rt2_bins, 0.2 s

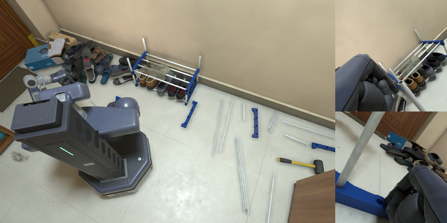R 501 70 31, 26 41 -88, 63 62 47, 0, tips 22 44 81, 17 50 125, 6 44 75, -10 40 67, -22 39 60. L 430 147 573, 12 -43 -89, -42 79 -44, 0, tips 21 -44 80, 18 -47 124, 6 -44 75, -10 -40 67, -22 -38 60. Base. Camera -473 -378 1586, 48 -4 -88, -18 -98 -5

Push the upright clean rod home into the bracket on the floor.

0 128 128 128 128 128 128 255 128 128 128 128 127 128 128 128 128 128 128 128 128 128 128 127 124 136 128 128 128 255 128 128 128 128 128 128 128 128 128 128 128 128 128 128 128 128 128 128
